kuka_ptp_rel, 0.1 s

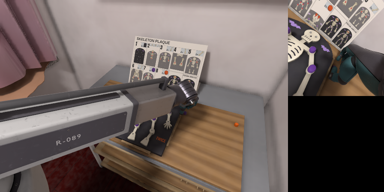R joints 8 72 130 25 -42 -42, 723 -25 802, -1 0 -100, 94 34 -1, 8, tips 18 28 104, 18 67 105, 7 36 86, -9 31 78, -18 32 69. Torso joints 691. Base. Camera 228 -307 1382, 49 57 -66, 72 -69 -6

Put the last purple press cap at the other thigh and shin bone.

PTP_REL {A1 0.16, A2 -0.12, A3 1.8, A4 0.17, A5 0.04, A6 -0.29}
GRIP(8.4)
